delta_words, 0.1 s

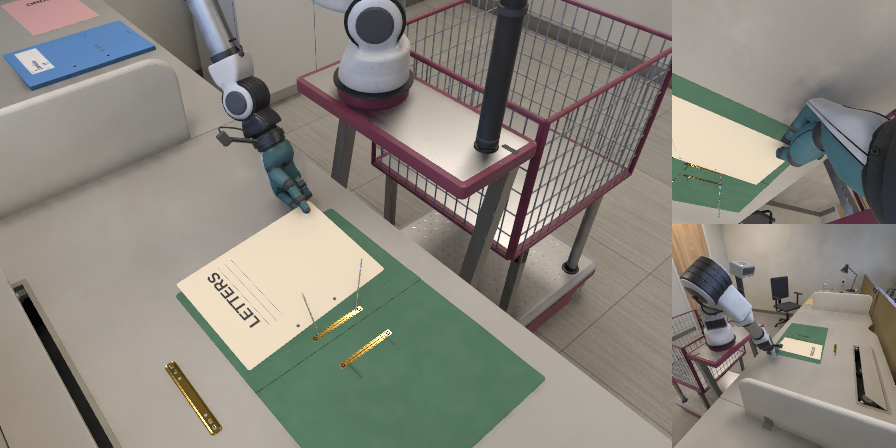R -70 759 852, 59 24 -77, -2 96 29, 0, tips 15 42 123, 17 52 125, 6 45 63, -11 43 55. Camera 1555, -1 68 73, 100 1 0

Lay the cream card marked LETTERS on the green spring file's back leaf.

R down 10 near 1 tipaway 2 tipleft 2 open 1t503517493i504481491m500500500r500500500
